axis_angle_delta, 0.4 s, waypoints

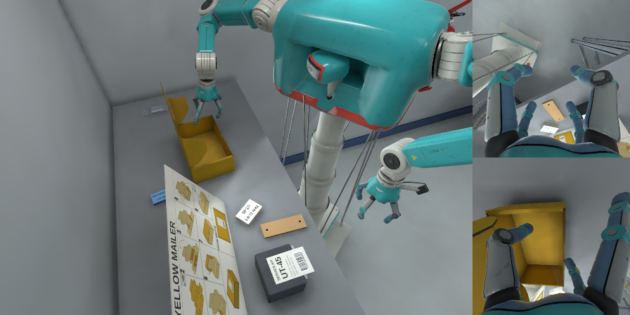R 222 -428 148, 9 -4 -99, -18 98 -6, 73, tips 0 -44 124, 96 0 109, 0 43 123, -96 0 109. L 279 259 158, 5 1 -100, 33 94 3, 79, tips 0 46 123, 46 0 123, 0 -46 123, -46 0 123. Base. Camera 835 249 891, -49 -44 -75, -62 79 -6

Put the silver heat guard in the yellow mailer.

right position: -6.0 -8.8 0.0; rotation: 0.02 0.00 -1.00 13.0; gripper: 6.7; thumb: 0.0 0.3 -0.1; index: 0.1 0.0 0.0; middle: 0.0 -0.1 0.0; ring: 0.0 0.0 0.1
left position: 0.0 0.0 0.0; gripper: 7.9; thumb: 0.0 0.0 0.0; index: 0.0 0.0 0.0; middle: 0.0 0.0 0.0; ring: 0.0 0.0 0.0
base: 0.0 0.0 0.0
